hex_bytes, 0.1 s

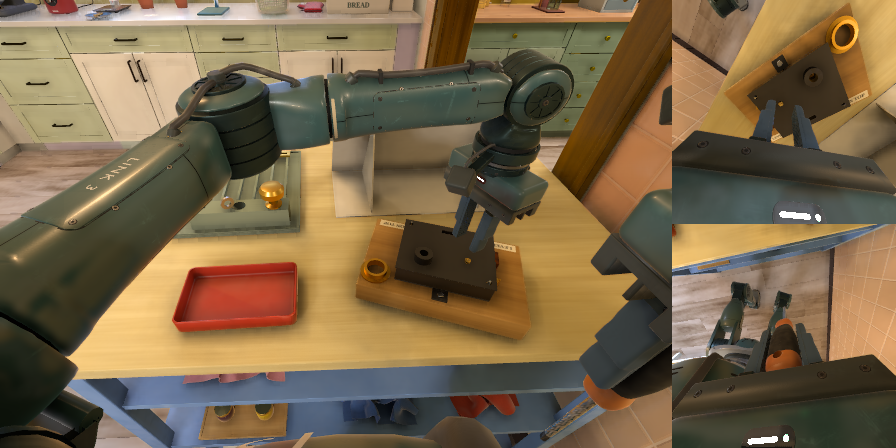R 188 199 93, 0 100 -1, 100 0 10, 33. L 194 327 337, -1 100 0, -46 0 89, 24. Base. Head 19 42. Camera 468, 0 67 74, 100 0 0

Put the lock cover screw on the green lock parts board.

800800800800800800FFF7C77FC86A800800800C79800800800800800
